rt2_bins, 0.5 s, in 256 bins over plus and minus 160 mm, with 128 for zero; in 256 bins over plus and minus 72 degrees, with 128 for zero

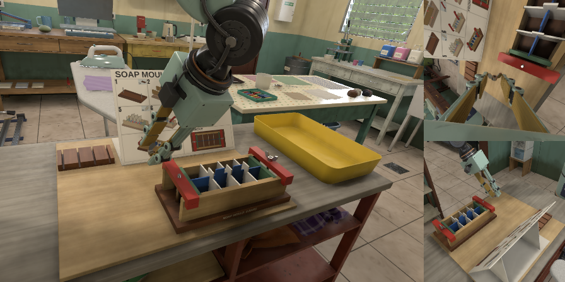R 728 -254 174, -22 49 -84, 12 -85 -52, 41. Camera 562 -785 484, 46 77 -45, 88 -46 13

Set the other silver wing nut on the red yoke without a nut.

0 141 114 133 159 82 160 203
